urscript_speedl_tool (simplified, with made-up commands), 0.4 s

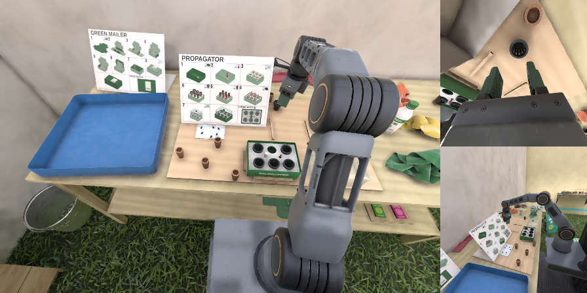R 250 467 565, -7 100 4, 60 1 80, 47. Base. Camera 553, 0 81 59, 100 0 0

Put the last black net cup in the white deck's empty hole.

speedl(in_tool([0.035, 0.030, 0.019, 0.00, 0.01, -0.09]), a=5)
rq_move(128)
set_base([0.000, 0.000, 0.000])
